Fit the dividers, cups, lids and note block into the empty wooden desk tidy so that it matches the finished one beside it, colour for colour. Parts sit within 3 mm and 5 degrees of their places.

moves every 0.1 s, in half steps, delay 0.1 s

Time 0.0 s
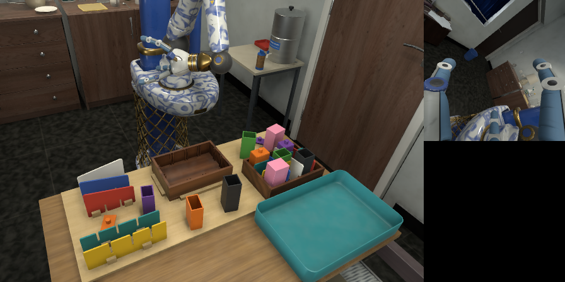C537 R451615500404517523514458590142t500418647i571541647m429541647e495547541

hold
R500498500t500506500i495497500m505497500
R500496500t500512500i490494500m510494500
Rt500511500i490494500m510494500
Rt500509499i491495499m509495499
Rt500506500i491495500m509495500
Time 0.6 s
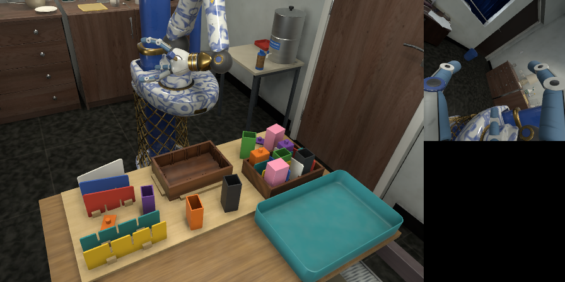C537 R451614500404517523514458590124t500430647i561535647m439535647e494547541

Rt500505500i490495500m510495500
Rt500506500i490494500m510494500
Rt500507500i490494500m510494500
R500496500t500508500i490494500m510494500
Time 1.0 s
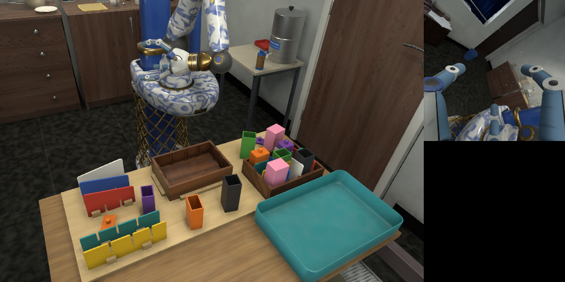C537 R451614500404517523514458590105t500436647i551529647m449529647e494547541

R500484500t500508500i490494500m510494500e500486500
R500470500t500508500i490494500m510494500e500468500
R500456500t500508500i490494500m510494500e498456500
R498446500t500509500i489494500m511494500e494452505
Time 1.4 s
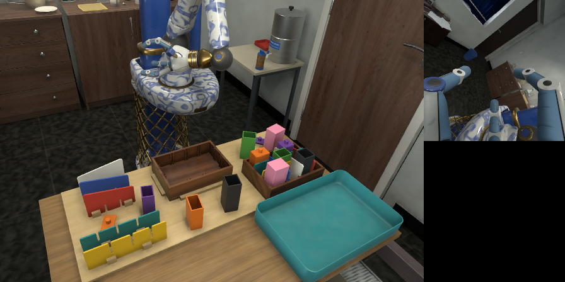C537 R451611500404517523514458590080t500446647i539522647m461523647e494544541

R498446500t500510500i489494500m511494500e495454506
R500456500t500512500i489494500m511494500e500458500
R502462500t500512500i489494500m511494500e502460498
R500462500t500512500i495497500m505497500e502460498
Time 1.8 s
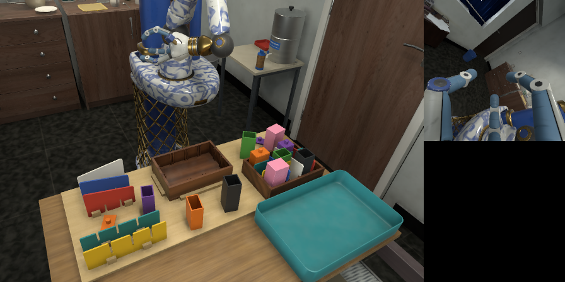C537 R451600500404517523514458590050t500460647i525515647m475515647e493532542

R500460500t500513500i495497500m505497500e502458498
R500468500t500512500e506460495
R500482500t500505498i490494496m510494496e506476495
Rt500502500i499499500m501499500
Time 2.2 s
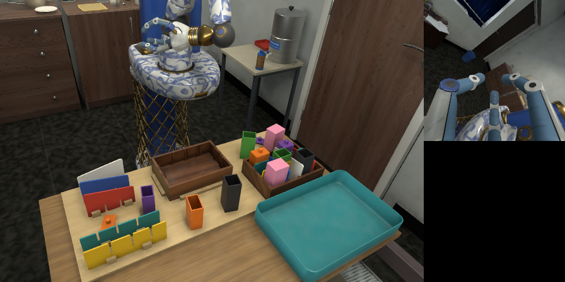C537 R451593500404517523514458590032t500474647i520512647m480512647e494526541

Rt500502500
hold
hold
Ri501501500m499501500
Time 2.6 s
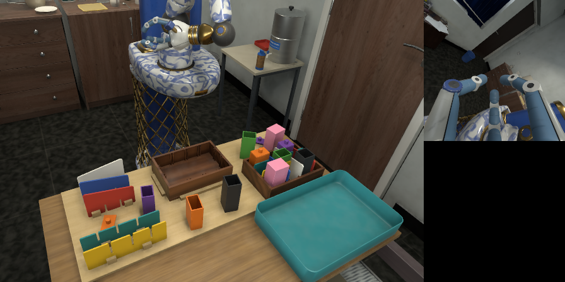C537 R451592500404517523514458590027t500478646i518510647m482510647e494525541

B501495500
B504485500
B508473500
B511461501
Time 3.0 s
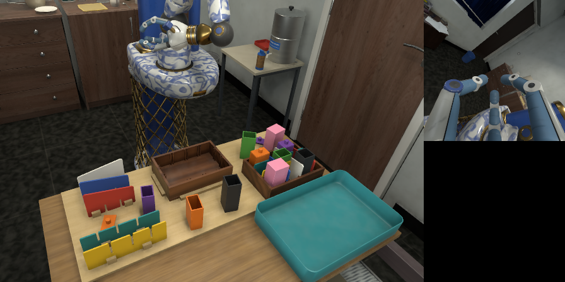C537 R448592498404517523514458590028t500478646i519511647m481511647e492525539

B514451501
B516444501
B517439500
B517437501
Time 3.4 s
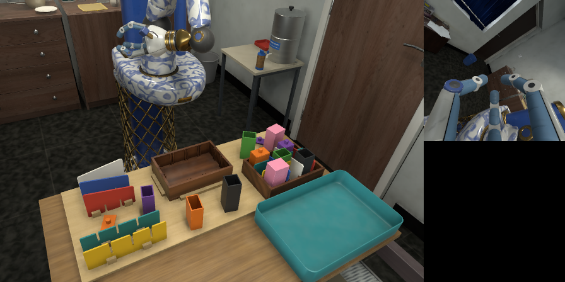C537 R431592479404517522514458590028t500478646i519511647m481511647e474525521

B517437501
B517440501
B515446500
B513454500
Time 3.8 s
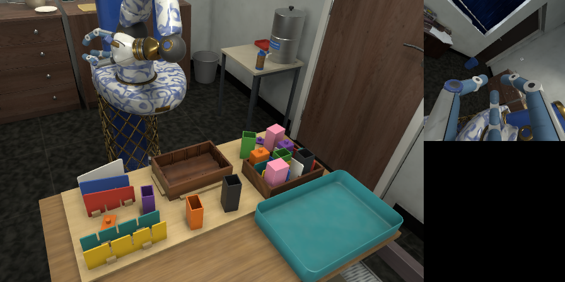C537 R412592461404517522513458590028t500478646i519511647m481511647e455525502

B510464500
B507476501
B503489500
hold
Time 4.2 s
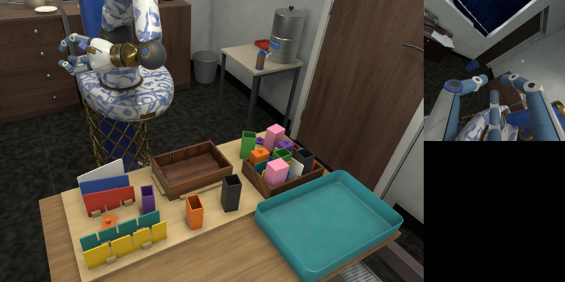C537 R404592452404517522513458590028t500478646i519511647m481511647e447525494

hold
hold
hold
R507508489486504495500
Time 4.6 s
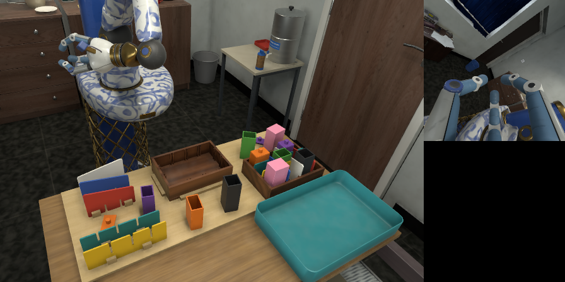C537 R404592453404517522513458590028t500478646i519511647m481511647e447525494

R516518475473508490500
R526528458455514484500
R531538446444520479500
R535542441438528477500
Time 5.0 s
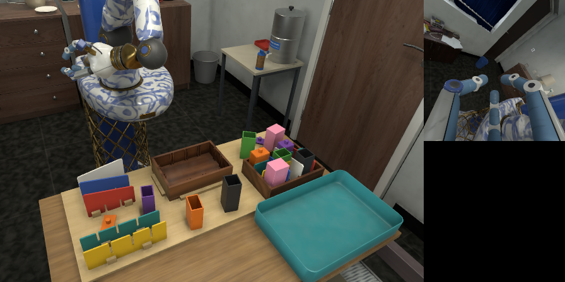C537 R409598445409534524520484597028t500478646i519511647m481511647e449527491

R535542439438532475500
R535542439440536475500
R533542441444540475500
R535544439446544475500
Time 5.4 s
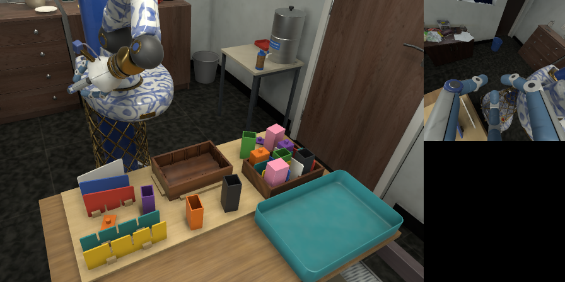C537 R416606434421556526541516590028t500478646i519511647m481511647e451529487

R535544439448546475500
R533544441452550478500
R533544441458554476500
R533544439462558477500e504528458
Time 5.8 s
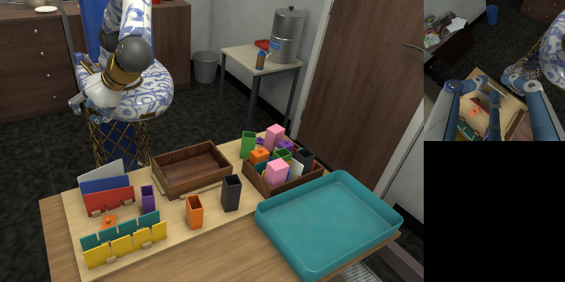C537 R424617420444579526575535556028t500478646i519511647m481511647e452535477

R533544439464560475500e502530458
R533544441468562475500
R533544441472564475500
R533544441478566476500
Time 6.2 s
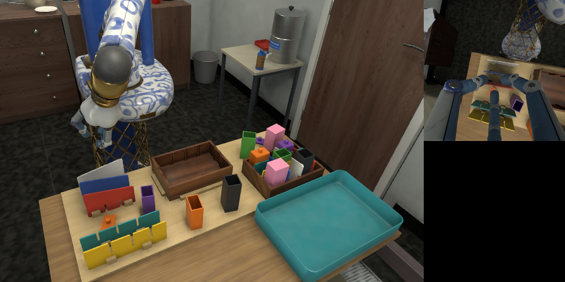C537 R432627407470592525595529509028t500478646i519511647m481511647e452542467

R533544441484568475500
R533546441488570475500
R531546440492570475500
R533546441498570474500
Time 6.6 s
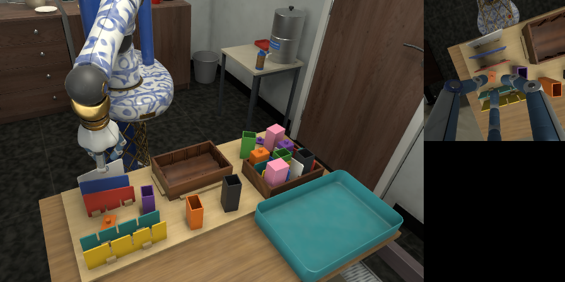C537 R440637394498597524591512459028t500478646i519511647m481511647e447551456

R533546441502568474500
R531546440506568474500
R531544442510566475500
R524536454512554477500
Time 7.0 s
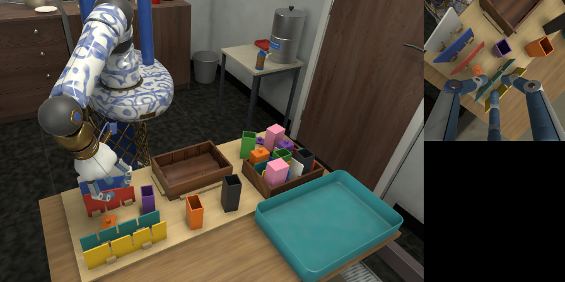C537 R447646381526594522562501422028t500478646i519511647m481511647e439565445

R519526468510538483500
R511514485505520488500
hold
hold
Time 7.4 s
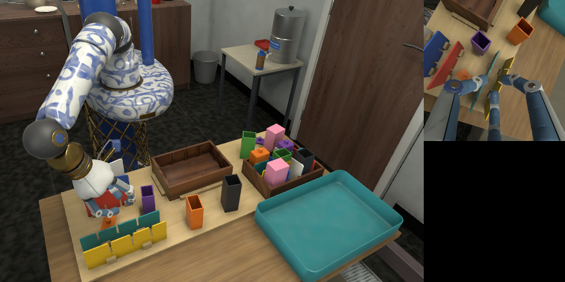C537 R450650377537590521547500412028t500478646i519511647m481511647e435571441

hold
hold
R496524500498498502500
R492552501498496502500e509526493
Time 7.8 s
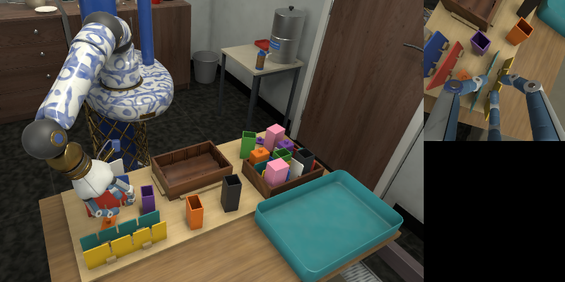C537 R450651377537591520548500412028t500478646i519511647m481511647e435571441

R494582503498496502500
R496596502
R498588502
R498570500
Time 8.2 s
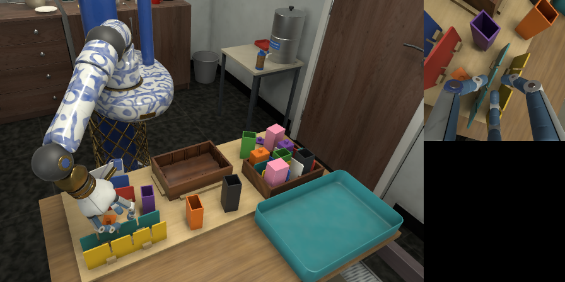C537 R449668377536591520550500413028t500478646i519511647m481511647e436578439

R500538500
hold
hold
hold
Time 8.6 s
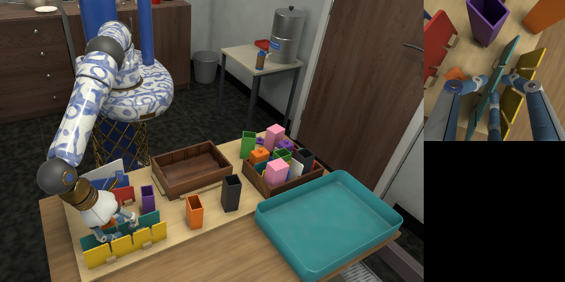C537 R449674377536591520550499413028t500478646i519511647m481511647e436583438

Rt500502500i497498500m503498500
Rt500505500i495497500m505497500
hold
Rt500505500i495497500m505497500
Rt500505500i495497500m505497500
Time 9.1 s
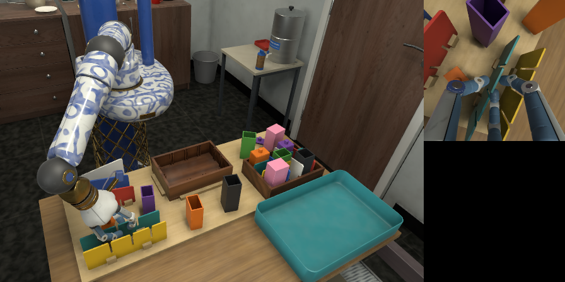C537 R449674377536591520550499413019t500482646i515509647m485509647e436583438

Rt500505500i495497500m505497500
Rt500505500i495497499m505497499
Rt500505500i495497499m505497499
Rt500499500i495497500m505497500
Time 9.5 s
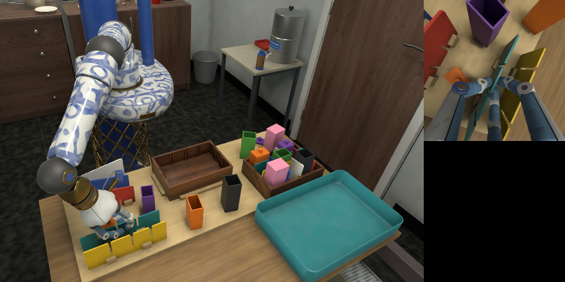C537 R449674377536591520550499413007t500488647i509506647m490506647e436583438

Rt500499500i500499500
Rt500502499i499499499m501498499
Rt500513494i488493492m511492492
Rt500522488i477486482m522486482
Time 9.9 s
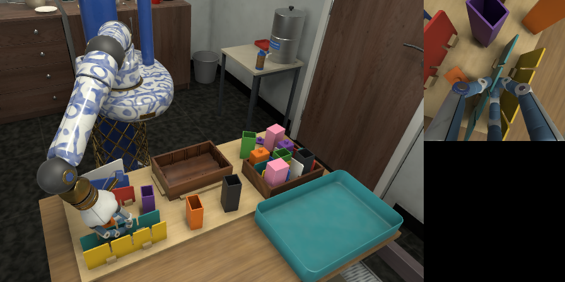C537 R449674377536591520550499413005t500487647i508505647m493505647e436583438

Rt500526483i471482475m528482474
R500496500t500525484i473483476
R500474500
R500446500i473483476m528483475
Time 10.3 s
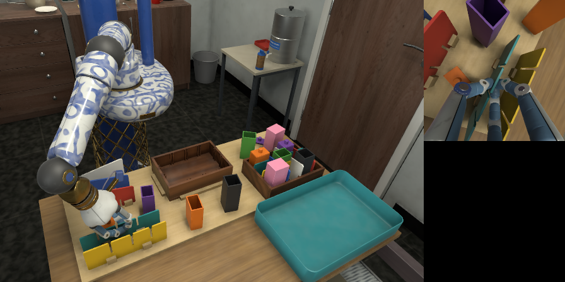C537 R449674377536591520550500413000t500490646i505504645m495504646e436582438

R500410500500498500500
R502386502500496500500
R509384515500480500500
R517402532502460500500e518460520
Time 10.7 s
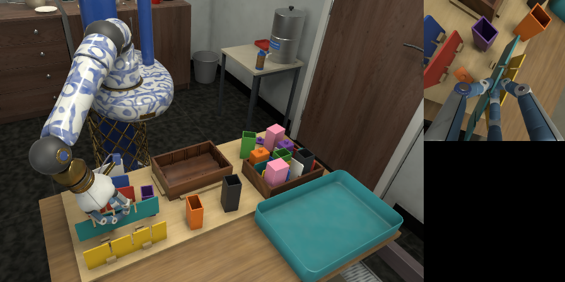C537 R449654377535591520552499414000t500490646i505504645m495504646e436570442

R528442545502440500500
R533482555500426500500
R537502561500420500500
R537506563500418500500
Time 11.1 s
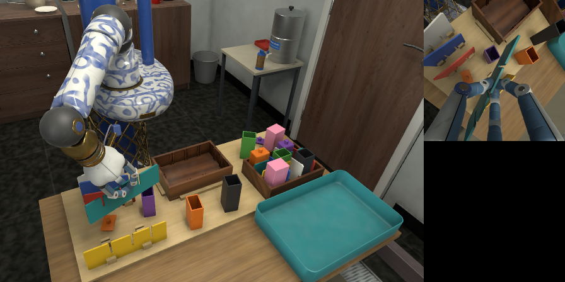C537 R454644386525591532579499439000t500490646i505504645m495504646e441566444

R537506563500418500500
R537506563498420502500
R537506563498420502500e556472545
R537506563500420500500e554472549
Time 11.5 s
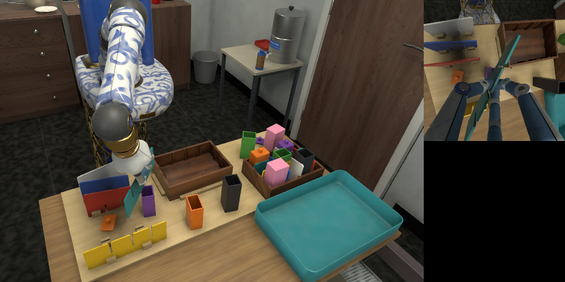C537 R462646401500592539600500500000t500490646i505504645m495504646e454560453

R537506563500422500500
R534504565498422500500
R534504565498420500500
R534504565500420500500
